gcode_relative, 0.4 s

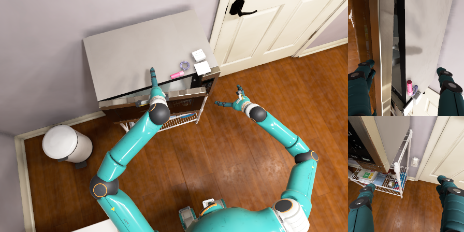R 654 -298 71, 74 15 -66, 27 -96 7, 126, tips 0 -75 146, 12 74 147, -12 74 147. L 697 75 335, 71 -11 -70, 70 -6 71, 126, tips 0 75 146, 12 -74 147, -12 -74 147. Camera 308 122 1198, 28 -9 -96, -31 -95 0

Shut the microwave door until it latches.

T1 G91 G1 X0.0 Y0.0 Z0.0 A0.0 B0.0 C0.0 S125.8
T2 G91 G1 X23.7 Y-21.5 Z1.1 A-0.6 B-0.7 C2.4 S125.9
